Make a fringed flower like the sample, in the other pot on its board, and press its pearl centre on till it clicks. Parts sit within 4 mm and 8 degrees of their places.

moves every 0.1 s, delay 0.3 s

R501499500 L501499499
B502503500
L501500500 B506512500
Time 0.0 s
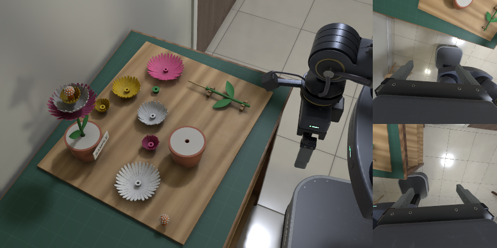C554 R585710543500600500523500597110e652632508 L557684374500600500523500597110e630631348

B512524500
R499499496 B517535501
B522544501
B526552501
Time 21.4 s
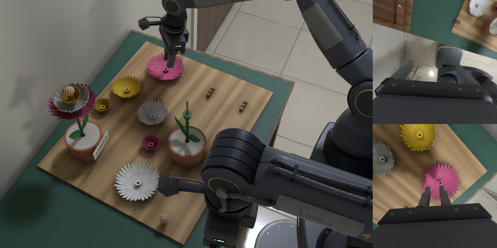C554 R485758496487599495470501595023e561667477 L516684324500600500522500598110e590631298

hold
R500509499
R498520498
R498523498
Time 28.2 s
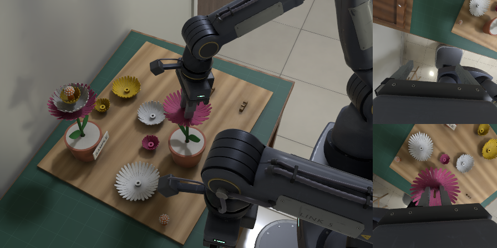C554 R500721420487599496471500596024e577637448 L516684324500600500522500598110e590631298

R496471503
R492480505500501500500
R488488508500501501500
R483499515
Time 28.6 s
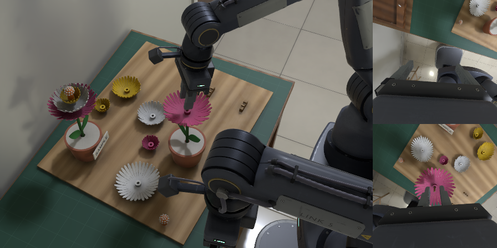C554 R499710420487599496471500596024e579635448 L516684324500600500522500598110e590631298

R477506523500501500500
R471514530
R468520533500501500500
R472530532e472522511
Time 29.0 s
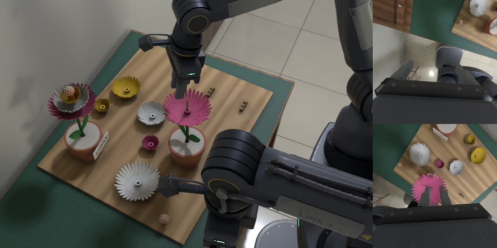C554 R492709426486599496472500596024e575638449 L516684324500600500522500598110e590631298

R478538530
R487545524500500500500
R493550520
R496552517500499501500
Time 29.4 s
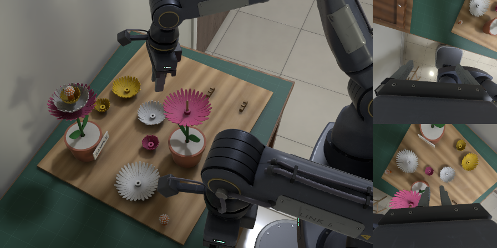C554 R481718438487599496473500596024e566644451 L516684324500600500522500598110e590631298

R498552517
R498549515
R498546514500499500500
R499538511
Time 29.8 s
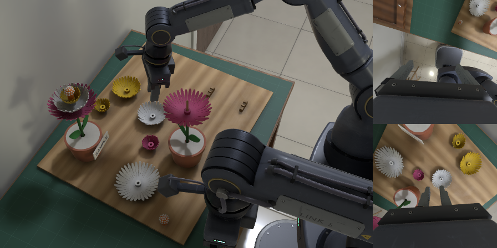C554 R477742447487599496472500596024e557654457 L516684324500600500522500598110e590631298

R499526508
R500513504
hold
hold
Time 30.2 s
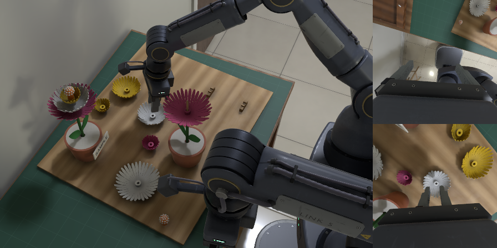C554 R476758452487599496471500596024e552661459 L516684324500600500522500598110e590631298

R501499500
R501501500
R500510500
R499519499
R498522499
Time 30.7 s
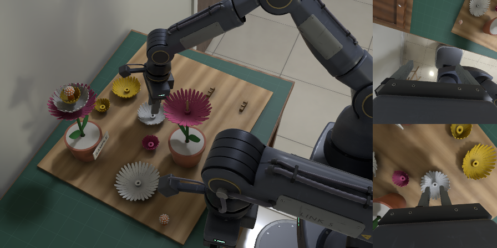C554 R476759452487599496471500596024e552662460 L516684324500600500522500598110e590631298

R498517500
R500510500
hold
R501499499
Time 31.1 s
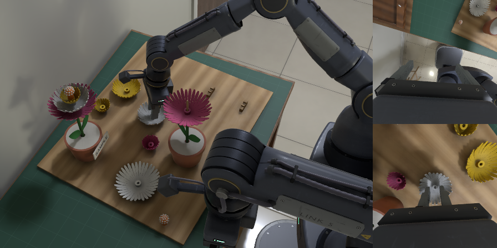C554 R475766452487599496471500596024e549665459 L516684324500600500522500598110e590631298

R501499499500500500488
hold
hold
hold
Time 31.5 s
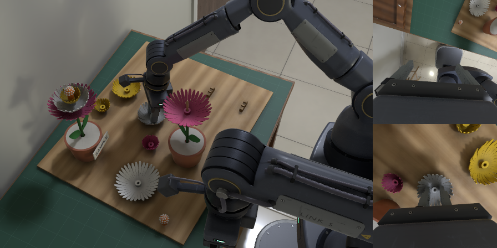C554 R475768452487599496471500596024e548667459 L516684324500600500522500598110e590631298

hold
hold
R501485500500500501496
R502469499
R504454498
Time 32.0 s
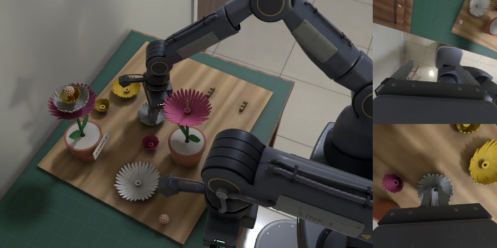C554 R475768452487599496471500596015e548667459 L516684324500600500522500598110e590631298

R507450497
R509447496
R511447494500501499500
R511445494
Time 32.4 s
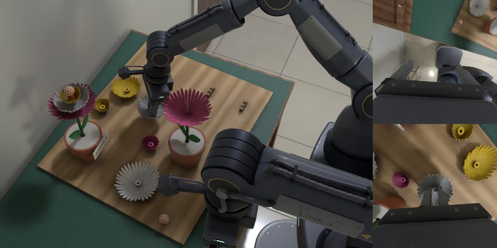C554 R476758451486599496471500596015e552661459 L516684324500600500522500598110e590631298

R511446494
R513449490
R515450486
R515461484
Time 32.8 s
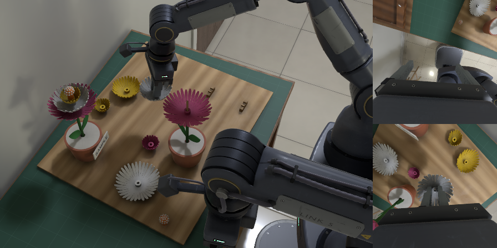C554 R479736449487599496472500596015e561651457 L516684324500600500522500598110e590631298

R514469483
R511480484
R510484485
R514485480500499500500
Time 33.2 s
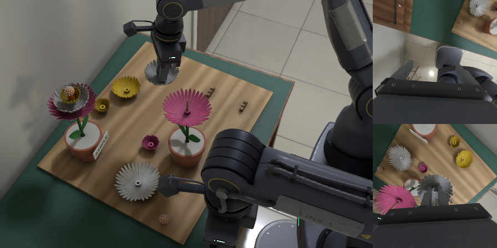C554 R485715443487599496472500596015e571642454 L516684324500600500522500598110e590631298

R519484473
R522488465
R523494462
R520500466
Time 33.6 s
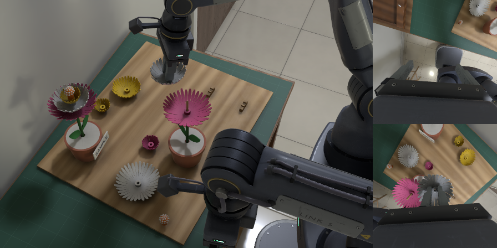C554 R490709437487599496472500596015e574639452 L516684324500600500522500598110e590631298

R515502476
R508502488
R503500496
hold
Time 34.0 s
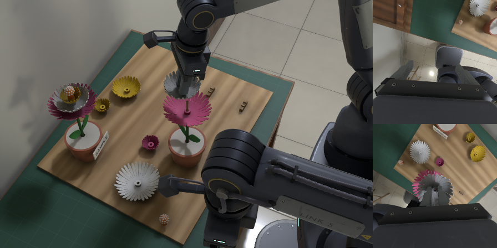C554 R499706421487599496471500596015e580635448 L516684324500600500522500598110e590631298

hold
R502504502
R503510502
R503516502
R502519501
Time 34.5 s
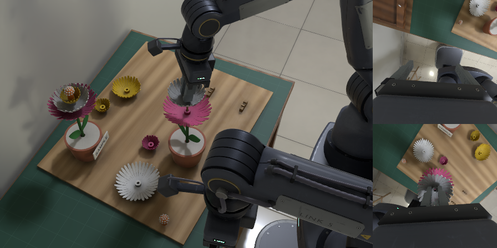C554 R500706419487599496471500596015e580635448 L516684324500600500522500598110e590631298

R501521501
R501520500500500500510
R501513500500500500509
hold
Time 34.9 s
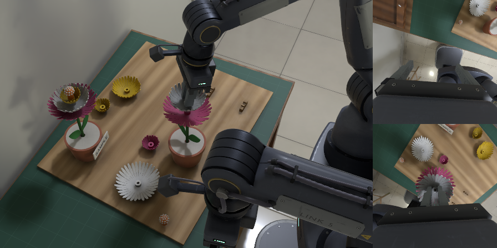C554 R501712420487599496471500596015e580635449 L516684324500600500522500598110e590631298

hold
hold
hold
hold
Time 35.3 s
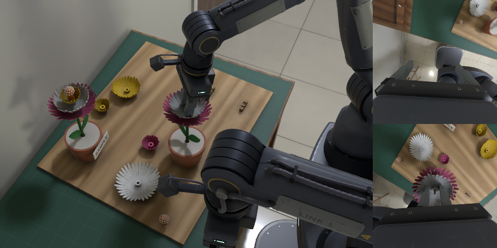C554 R500718420487599496471500596024e578636449 L516684324500600500522500598110e590631298

hold
R501487500
R500474501
R495469503500501502500
R488474507499503504537
R479482512499505506500
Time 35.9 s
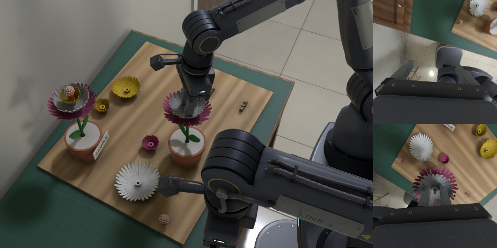C554 R501716420487599496471500596024e579636449 L516684324500600500522500598110e590631298

R473491516499507507500
R470505518499506507500e485509505
R468518521499504506500
R466527523499503504500
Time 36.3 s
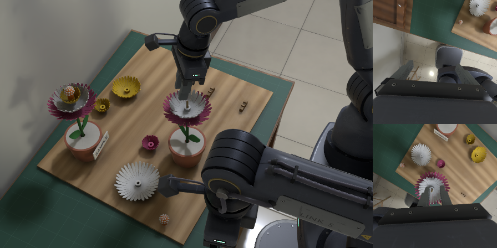C554 R494705423481598496476499597039e579636449 L516684324500600500522500598110e590631298

R464530524500503504500
R465531524500504504500
R466531524499503504500
R466532524499503505500
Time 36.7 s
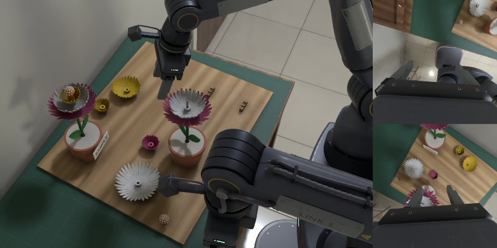C554 R480713432474596496482499598061e569642451 L516684324500600500522500598110e590631298

R467534524500504505500
R469535523500504504500
R470535523499503504500
R470537524499503505500
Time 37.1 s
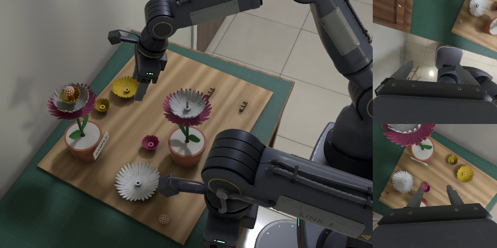C554 R467725441469595496486499599061e560649453 L516684324500600500522500598110e590631298

R471537522500503505500
R473537521500503504500
R477533519500503504500
R482527515500503504500
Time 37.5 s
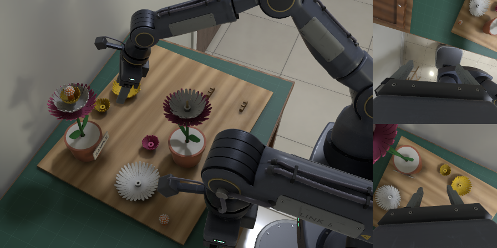C554 R453740450464593497491500600061e550662455 L516684324500600500522500598110e590631298

R487520511500502503500
R493510506
hold
hold
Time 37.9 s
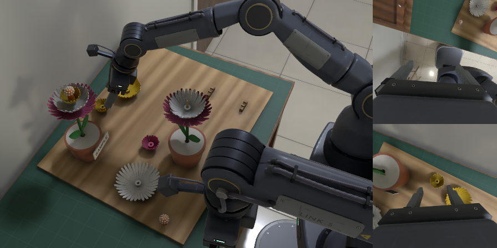C554 R442756459459591499496500600061e541678457 L516684324500600500522500598110e590631298

hold
hold
hold
R497509500
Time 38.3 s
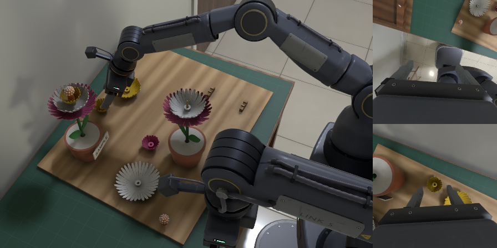C554 R441758460458591499496500600061e540679457 L516684324500600500522500598110e590631298

R492518500
R491522499
R493516499
R497508500
hold
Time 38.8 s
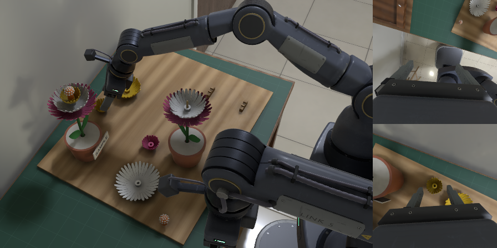C554 R439763460458591499496500600061e537685455 L516684324500600500522500598110e590631298

hold
R501499500500500500484
hold
hold
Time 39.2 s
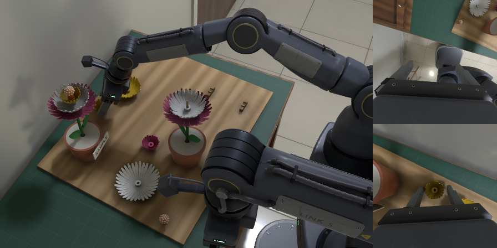C554 R437766460458591499496500600061e536688455 L516684324500600500522500598110e590631298

hold
hold
hold
hold
hold
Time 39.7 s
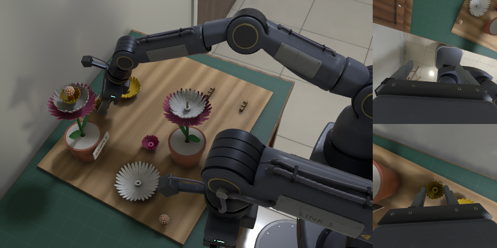C554 R437766460458591499496500600046e536688455 L516684324500600500522500598110e590631298

R502484499 L496511508500501501500
R505469497 L491524516500503501500
R513458492 L487536523500504501500
R522458486 L485540525501504501460
R528456482 L484543527501505502460
R531456480 L484544528501505502460
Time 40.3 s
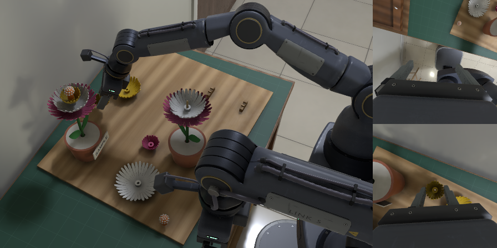C554 R438758459458591499496500600046e538684455 L513691329499600500524500597110e588631299

R532458480500501500500 L485541526501505502500
R531458479 L486537524501504502500
R532458479 L489529519501503502460
R533458479 L492522515501502501460
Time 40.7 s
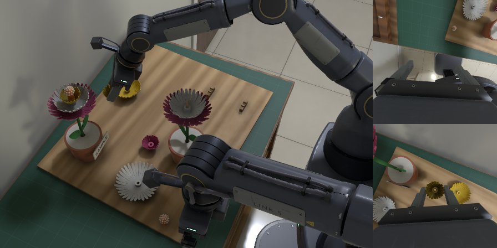C554 R451738450457591499497499600046e551659454 L506711341498600501532500595096e573631303

R535459478 L493520513500502501470
R535461477e533474498 L492523514500503501500
R537463477e535477499 L488530519501504502500
R538467476 L486537524501504502500
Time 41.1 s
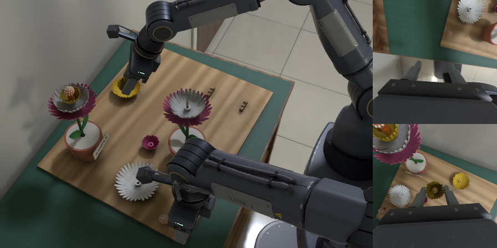C554 R463723443457590499497499600046e561648452 L502721347497600502535499594070e565632305

R541471474500499500500 L484543527500504502500
R542477474 L483542528501504502500
R544484473 L484542528501505502500
R542492474 L485539525501505502500
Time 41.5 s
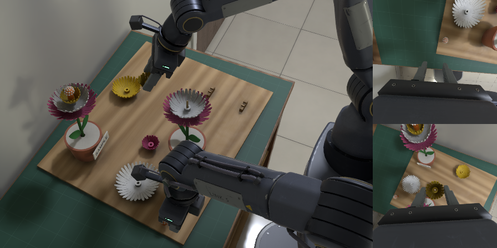C554 R480707432457590499497499600046e580636450 L495737357495600502540500592040e550637313

R535498478 L488532520501504502500
R526501484499500499500 L491523515
R515501491 L496512508500501501500
R506500497500500499500
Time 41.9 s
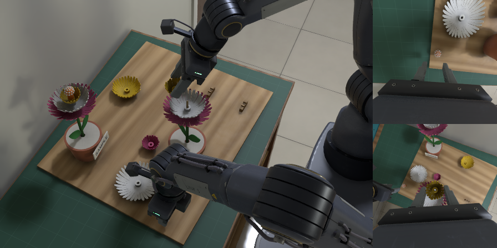C554 R496703422457590499497499600046e593631449 L489753367493600504546500589040e536645322

R501500499
hold
hold
R501499500
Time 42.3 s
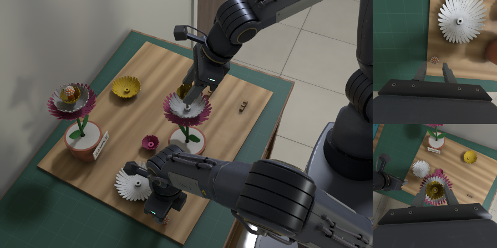C554 R500704420458591499497500600046e595630449 L487757369492600504547500588040e534647324

hold
L501498500
hold
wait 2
R501504500 L501507500
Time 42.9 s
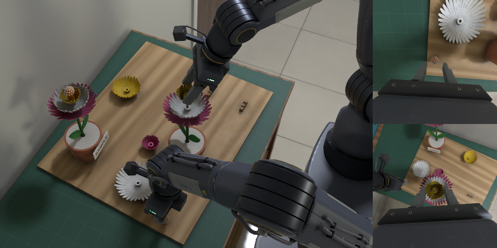C554 R500704420458591499497500600046e595631449 L488756369492600504547500588040e534647324

R502508501 L500514501
R502512501 L499517501
R501512500 L499514501
R501514500 L500512500
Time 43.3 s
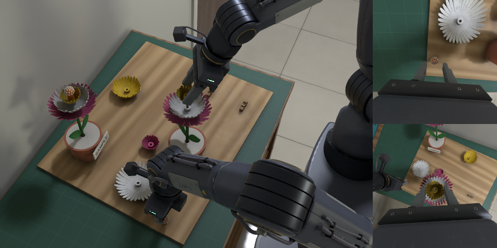C554 R500705420458591499497500600046e595631449 L488759370492600504547500588040e532649325

R501514500 L500510500
R502510500 L500506500
hold
hold
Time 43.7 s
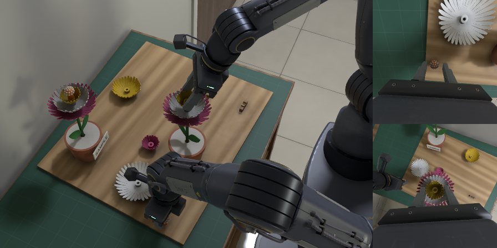C554 R500711420458591499497500600046e593631449 L487764370492600504547500588040e530651326

R501500500500500500508 L501499500500500500475
hold
hold
hold
hold
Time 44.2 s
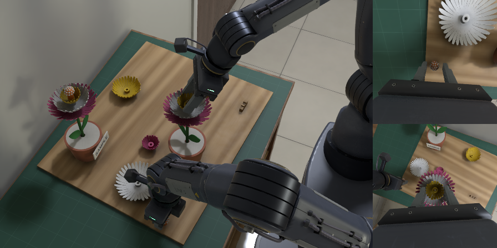C554 R500712420458591499497500600046e593631449 L487765370492600504547500588040e529651327

hold
hold
hold
R502487500 L501484501
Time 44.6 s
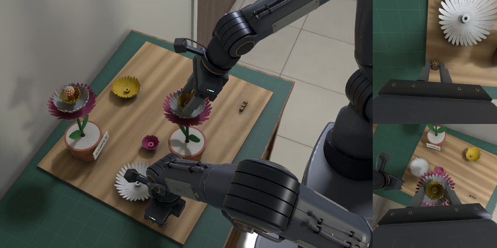C554 R500712420458591499497500600054e593631449 L487765370492600504547500588024e529652327

R504477502 L502469503
R508477504 L505458511
R513485508 L508455519
R521491516 L509453526
R529495523 L510453528500499500500
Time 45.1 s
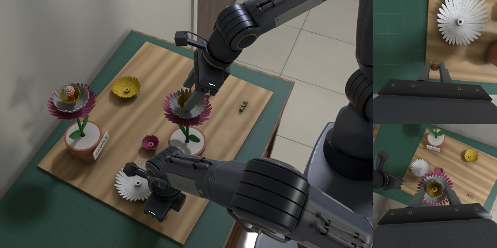C554 R501707420458591499497500600054e595631449 L487757371492600504547500588024e532649326

R537496530 L511454529
R542497534 L511454530
R543497534 L510454529
R541498532 L510454528e506496508
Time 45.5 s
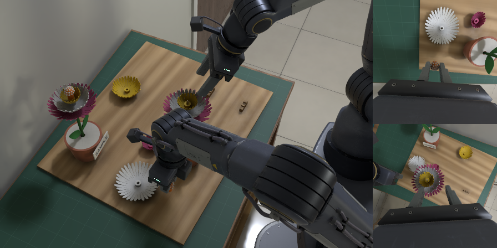C554 R512703430458591499497500600054e610630453 L491736383492600504546500589024e541641328

R534499526 L510454528500499500500
R525500519 L510455528
R513500510500500499500 L509461528
L508468526
